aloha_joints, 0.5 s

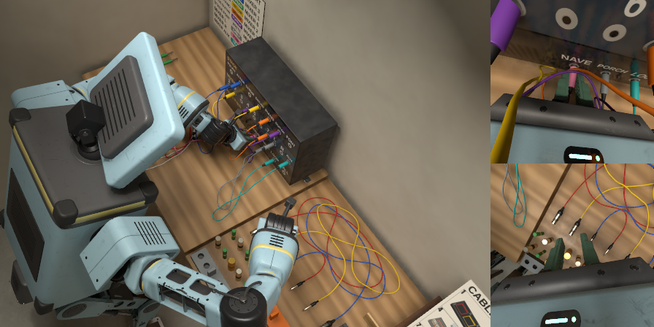R joints -23 119 31 118 102 -43 -2, 474 -306 175, 26 27 -93, 70 -71 -1, 30. L joints 100 22 -106 87 28 -60 92, 646 101 50, 72 1 -69, 1 -100 -1, 13. Torso joints 437. Base. Camera 10 -743 1519, 32 43 -84, 84 -53 5
[1.748, 0.389, -1.853, 1.510, 0.480, -1.055, 1.601, 0.11, -0.396, 2.079, 0.536, 2.055, 1.772, -0.743, -0.027, 0.27, 0.437, 0.000, 0.000, 0.000]

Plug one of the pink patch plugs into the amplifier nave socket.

[1.751, 0.396, -1.851, 1.533, 0.471, -1.074, 1.612, 0.27, -0.396, 2.079, 0.536, 2.055, 1.771, -0.743, -0.026, 0.27, 0.437, 0.000, 0.000, 0.000]
